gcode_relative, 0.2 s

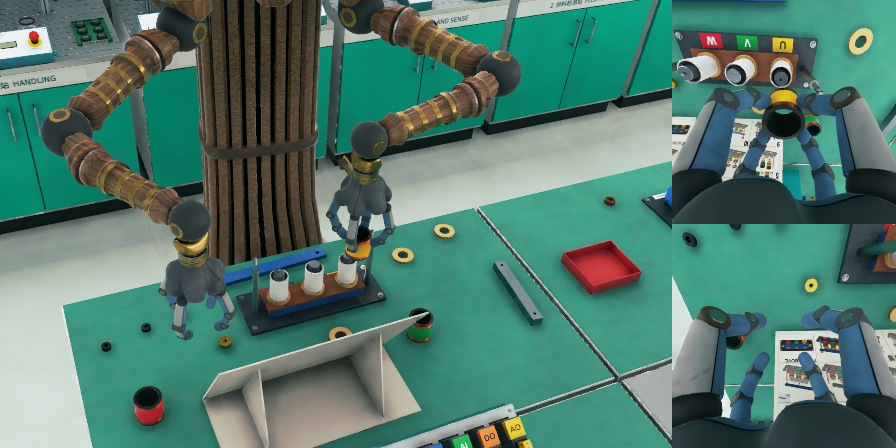R 761 -336 185, -1 1 -100, 64 77 0, 74, tips 0 -47 179, 47 0 179, 0 47 179, -47 0 179. L 634 75 225, 0 0 -100, -80 60 0, 55, tips 0 37 179, 38 0 178, 0 -37 178, -37 0 178. Base. Camera 1941 -467 1478, -71 26 -65, 30 95 6

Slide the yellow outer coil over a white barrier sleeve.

T1 G91 G1 X24.2 Y-35.2 Z-21.2 A0.0 B0.0 C0.0 S74.0
T2 G91 G1 X-21.5 Y-9.5 Z-14.7 A-0.1 B-0.5 C-2.2 S40.1
